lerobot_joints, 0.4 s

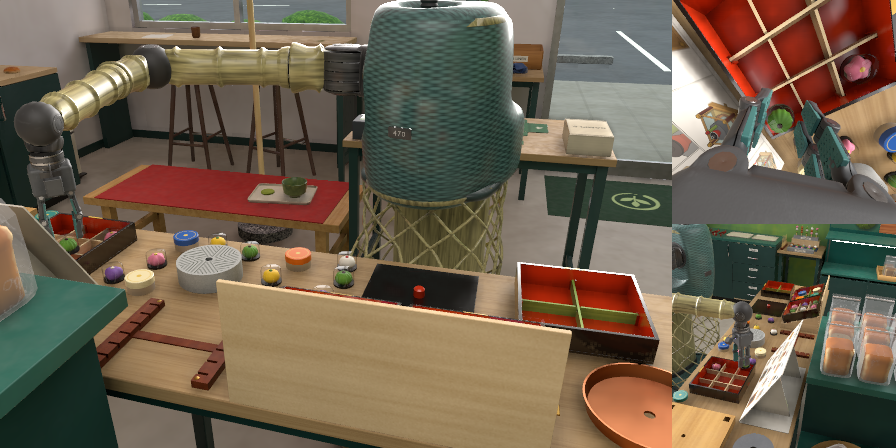R joints 94 64 83 87 -88 -87 145, 784 -518 939, -1 -1 -100, -85 52 0, 41. Torso joints 640. Base. Camera 1460 552 1460, -78 -46 -42, -50 87 -1
{"j1.pos": 94.1, "j2.pos": 63.9, "j3.pos": 82.5, "j4.pos": 87.5, "j5.pos": -88.2, "j6.pos": -86.8, "j7.pos": 145.1, "grip.pos": 37, "t1.pos": 639.7, "forward.pos": 0.0, "left.pos": 0.0, "turn_left.pos": 0.0}

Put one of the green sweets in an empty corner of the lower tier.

{"j1.pos": 94.2, "j2.pos": 64.2, "j3.pos": 82.4, "j4.pos": 87.6, "j5.pos": -88.2, "j6.pos": -86.9, "j7.pos": 145.0, "grip.pos": 34, "t1.pos": 639.7, "forward.pos": 0.1, "left.pos": 0.0, "turn_left.pos": 0.0}
